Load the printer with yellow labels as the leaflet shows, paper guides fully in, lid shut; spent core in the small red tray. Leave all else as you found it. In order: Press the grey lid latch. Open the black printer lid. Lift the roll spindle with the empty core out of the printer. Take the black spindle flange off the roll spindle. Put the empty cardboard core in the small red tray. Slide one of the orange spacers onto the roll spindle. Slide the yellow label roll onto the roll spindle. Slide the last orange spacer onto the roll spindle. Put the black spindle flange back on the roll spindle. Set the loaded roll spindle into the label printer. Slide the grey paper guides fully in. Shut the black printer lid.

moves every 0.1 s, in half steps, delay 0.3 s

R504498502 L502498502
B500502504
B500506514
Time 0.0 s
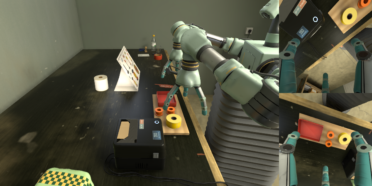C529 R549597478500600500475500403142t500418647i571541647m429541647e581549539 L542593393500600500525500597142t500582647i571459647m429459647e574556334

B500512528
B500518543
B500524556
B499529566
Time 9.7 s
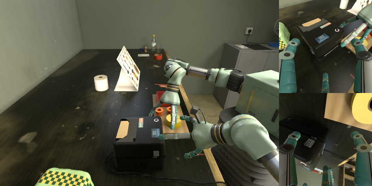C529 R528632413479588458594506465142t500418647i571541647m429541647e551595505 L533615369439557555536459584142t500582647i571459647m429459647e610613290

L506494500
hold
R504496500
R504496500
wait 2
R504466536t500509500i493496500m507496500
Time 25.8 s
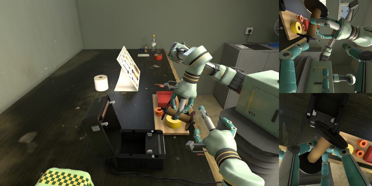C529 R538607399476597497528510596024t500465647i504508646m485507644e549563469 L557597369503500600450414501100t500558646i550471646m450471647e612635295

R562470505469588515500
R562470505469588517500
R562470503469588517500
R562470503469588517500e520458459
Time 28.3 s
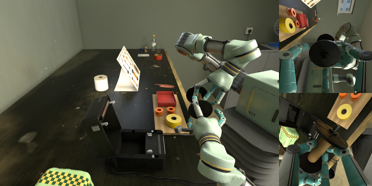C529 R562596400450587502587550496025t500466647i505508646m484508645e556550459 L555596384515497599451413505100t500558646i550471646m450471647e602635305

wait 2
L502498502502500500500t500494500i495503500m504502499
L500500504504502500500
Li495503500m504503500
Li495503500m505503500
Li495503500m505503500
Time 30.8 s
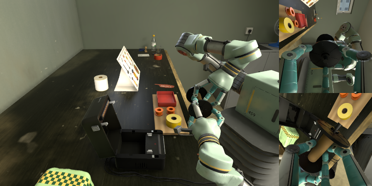C529 R561596399450587502587550496030t500463647i507510647m483509645e556550458 L555596384516495599450413504080t500548646i542476646m458476646e602636305

R512466497508526502500t500504500e537454478
R524450495t500506500e545446484
R534436492t500507500i501500499e548444492
R540430494500502500500i503500499m497502500e546448494
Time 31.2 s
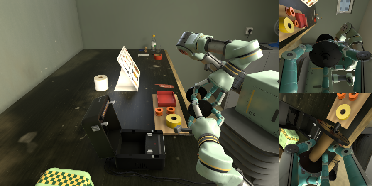C529 R561595399451587507586550491034t500462647i509511647m480510645e557549457 L555596384516495599450413504080t500548646i542476646m458476646e602636306

R540430494i511503500m496503501
R538434494t500502499i515505500m496503501
R530450495i513504500m497503501
Rm498502501 Lm540521485
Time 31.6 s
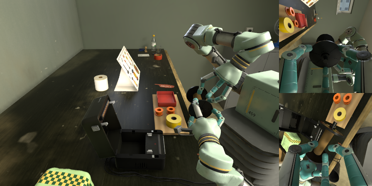C529 R566586398451586512585550487031t500469647i511511646m479511645e564540454 L555596384516495599450413504080t500548646i542476646m458476646e602636306

hold
hold
hold
R499486526490484502500t500495500i504502500m496503500
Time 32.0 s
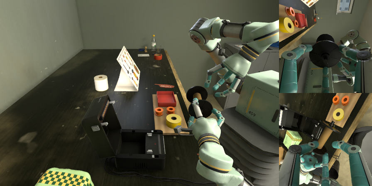C529 R570579397451586511585550487042t500471646i525515646m475514646e570534454 L555596384516495599450413504080t500548646i542476646m458476646e602636306

R496474550480470505500t500487500i511506500m488507500
R493464574472456507500t500480500i518510500m482510500
R492460586468450509500t500477500i521511500m479512500
R492458588468446509500i515508500
R492458586466446512500 L502498502502500500500
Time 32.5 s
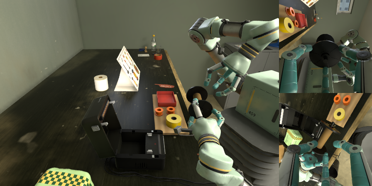C529 R570578399450586506586551491053t500465646i529518646m470517647e569535458 L555596384516495599450413504080t500548646i542476646m458476646e602636306

R494458584468446511500 L504500502510498500500
R492460582466448512500 L506500502518496499500
R492466578468448509500 L510502504526492497500
R489474573468446509500 L510502504528492497500
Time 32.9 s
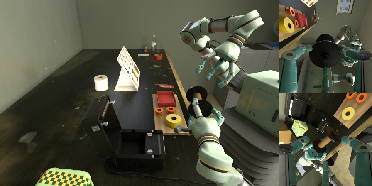C529 R568572410448583478584554505098t500443647i549528647m451529647e565542481 L555596384516495599450413504080t500548646i542476646m458476646e602636306

R487486561468446509500 L510502504530492497500
R484500549466446510500 L510502504530492497500
R482516535466448510500 L510502504530492497500
R481528523466448510500 L512504503530492497500i460521485m540521485
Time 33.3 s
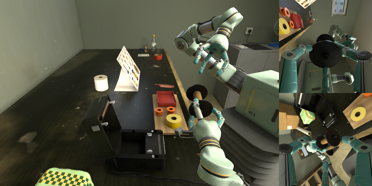C529 R567566422454574451578560518100t500442646i550529647m450529647e563556503 L556596385513485598449414494080t500548646i542476646m458476646e605642307

R479540513466448510500 L512502501532492497500
R478550503468446509500 L512502501530492497500
R476556499468446509500e529638557
R478554497468448509500 L506500500514496499500
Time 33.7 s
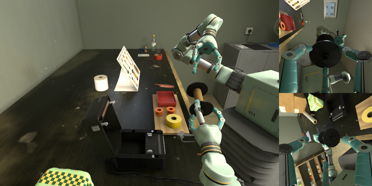C529 R564567427468562428568568527100t500442646i550529647m450529647e563577518 L557597385508471595448417479080t500548646i542476646m458476646e608652311

R484540497476462507500
hold
R498508498
hold
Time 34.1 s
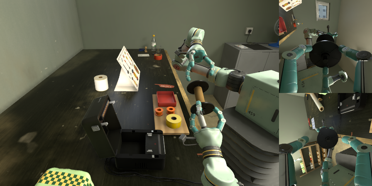C529 R561575427488547413556576533100t500442646i550529647m450529647e567597527 L558597386505459591448421467080t500548646i542476646m458476646e612659315

L504496500
hold
hold
hold
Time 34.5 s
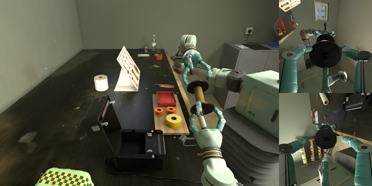C529 R560578427495542409551579533100t500442646i550529647m450529647e569603529 L558597385504457590448422466080t500548646i542476646m458476646e612660316

hold
R504498496 L504496496
R504498494
hold
hold
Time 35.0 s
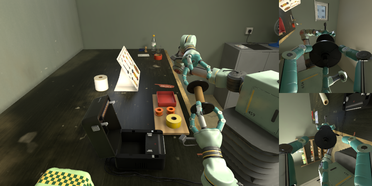C529 R560578427495542409552579533100t500442646i550529647m450529647e570603529 L558597386504458590448422466080t500548646i542476646m458476646e612660316

hold
L504498500
hold
R504500494
R503510472
R502520448
R501526432
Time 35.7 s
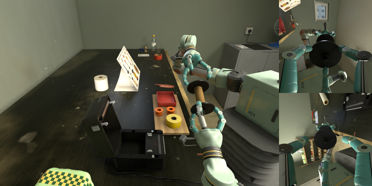C529 R560578427495542409551579533100t500442646i550529647m450529647e569603529 L558597385504458590448422466080t500548646i542476646m458476646e612660316

R499526432
R501522442
R502518454500500500500
L504496500m540520485
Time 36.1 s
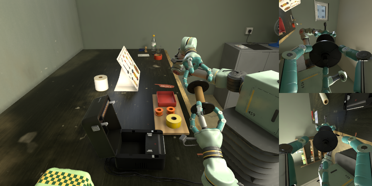C529 R560581421495542409552579534100t500442646i550529647m450529647e565604525 L558597385504458590448422466080t500548646i542476646m458476646e612660316

R503504484
hold
hold
hold
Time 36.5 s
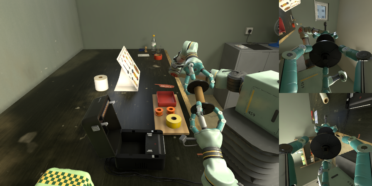C529 R559584414496542409552579534100t500442646i550529647m450529647e561605519 L558597385504458590448422466080t500548646i542476646m458476646e612660316

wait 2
Rt500507500i496498500m504497500
R502498500502498500500
R502498498t500505500i496497500m504498500
Rt500501500i496497500m505498500
R502498496500500500500i496497500m505498500
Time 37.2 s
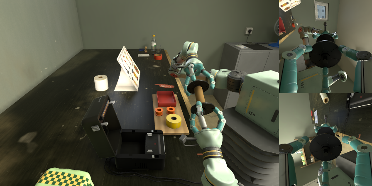C529 R559584413496542409552579534098t500444647i549528647m450529647e560605519 L558597385504458590448422466080t500548646i542476646m458475646e612660316

R504498498t500504500i495498500m504497500
Ri495498500m500499500
Rt500501500i500501500
Rt500511499i486492498m515492498
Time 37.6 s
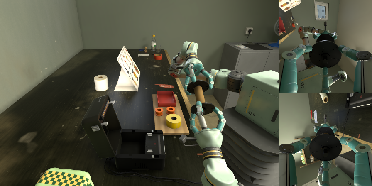C529 R559584413496542410551578535087t500448647i544525647m456526647e560605518 L558597385504458590448422466080t500548646i542476646m458475646e612660316

Rt500523496i471483492m531483492
Rt500532492i461477485m540477485
hold
R502496504
R502494508
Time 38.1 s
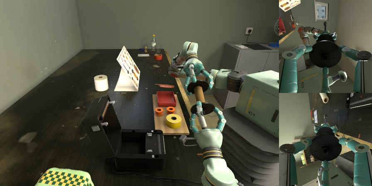C529 R559585413496542409552579534080t500452647i542523646m458524646e560605519 L558597385504457590448422466080t500547646i542476646m458475646e612660316

R503490514
R505488518500502500500
R505482530
R506476546
R505470566
R506472584506502500500
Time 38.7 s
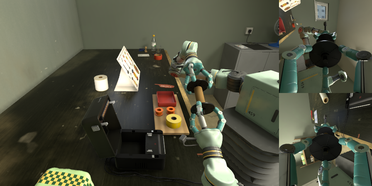C529 R559584414496542409552578534080t500452646i542524646m458524646e561605520 L558597385504458590448422466080t500547646i542476646m458475646e612660316

R502498596520504497500
R499526602536506494500
R495554604550508492500
R493570604558510489500 L504498498498500500500
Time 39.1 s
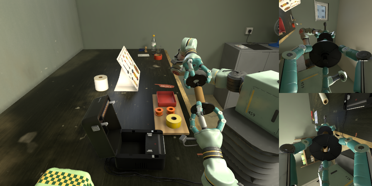C529 R559580423495542410552578534080t500452646i542524646m458524646e566604526 L558597385504457590448422466080t500547646i542476646m458475646e612660316

R491580607562512489500 L502496498490500500500
R489584607562512489500 L504496498480500501500
R489586607562514489500 L504494498472500501500t500471493i461520485
R491588607564514489500 L504494498468500501500
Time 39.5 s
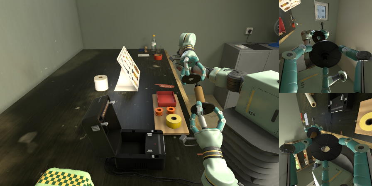C529 R559587438494560420556568547080t500452646i542524646m458524646e575600534 L558597385504458590448422466080t500547646i542476646m458475646e612660316

R491592607564512489500 L502494498468500501500
R491594607564512489500 L502494496468500501500
R491598605564512489500 L502494496466500502500
R491600605564512489500 L504494498466500502500
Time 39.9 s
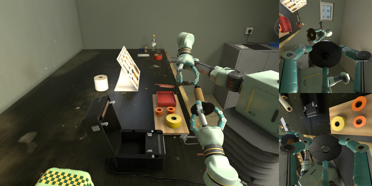C529 R556601455493582443563548561080t500452646i542524646m458524646e581598538 L558597385504468595449418475080t500547646i542476646m458475646e611655311

R491602605564512489500 L504492498466500502500
R491598601560512491500 L504494498468500501500
R493574574546510494500i461479485m539479486 L502494498476500501500
R498542544528506497500 L502496498
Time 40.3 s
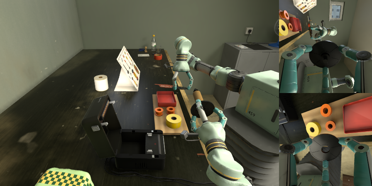C529 R555616472496596472569523569080t500452646i542524646m458524646e584598540 L558597385505485599449414489080t500547646i542476646m458475646e609645305

R501516518
hold
hold
hold
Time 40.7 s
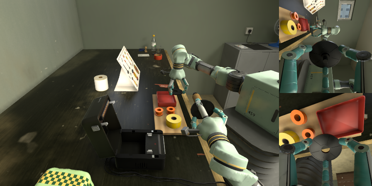C529 R553629486500600498573502568080t500452646i542524646m458525646e587599542 L558597385505499600450414502080t500547646i542476646m458475646e607637301

R502526500
R500554504
R498576506
R498580506
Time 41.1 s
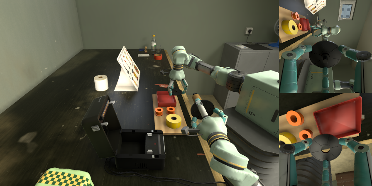C529 R553630487500600500574500568080t500452646i542524646m458525646e587599542 L558597385505500600450414502080t500547646i542476646m458475646e607637301

R500566504500500500500
R500550502
R502536500
R502526500
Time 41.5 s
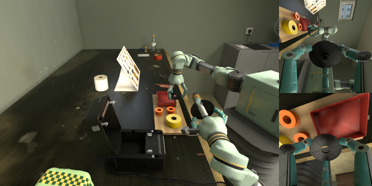C529 R553639487500600500574500568080t500452646i542524646m458525646e590600543 L558597385505500600450414502080t500547646i542476646m458475646e607637301

hold
R502508498
hold
hold
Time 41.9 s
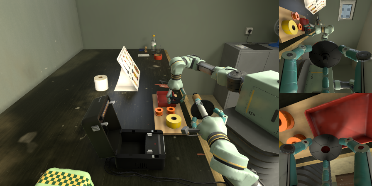C529 R552646488500600500574500568080t500452646i542524646m458525646e592601544 L558597385505500600450413502080t500547646i542476646m458475646e607637301

Li460521485m541519485
hold
Rt500523495i469484491m530483491
R502500500t500508499i489494499m511494499
Rt500499500i501500500m499500500
R502500502t500498500i502501500m498501500
Rt500497500i502501500m498501500
Rt500496500i503502500m497502500
Rt500491500i507504500m493504500
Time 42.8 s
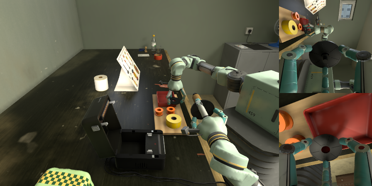C529 R552647488500600500574500568083t500451646i543525646m457526646e592601544 L558597385505500600450414502080t500547646i542476646m458475646e607637301

Rt500493500i506503500m495503500
R504492498t500496500m497501500
R504468498i501501500
R502444496
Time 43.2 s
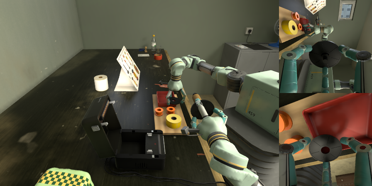C529 R552648488500600500574500568093t500445646i547527647m453528646e592601544 L558597385505500600450414502080t500547646i542476646m458475646e607637301

R502442496 Li460520485m540521485
hold
hold
hold
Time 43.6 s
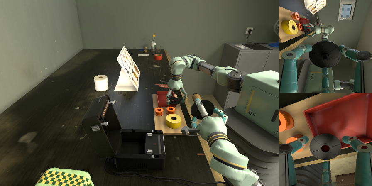C529 R552645488500600500574500568100t500442646i550529647m450529646e592601544 L558597385505500600450413502080t500547646i542476646m458475646e607637301

hold
hold
R507460468t500509500i493496500m507496500
R511422437t500513500i490494500m511494500
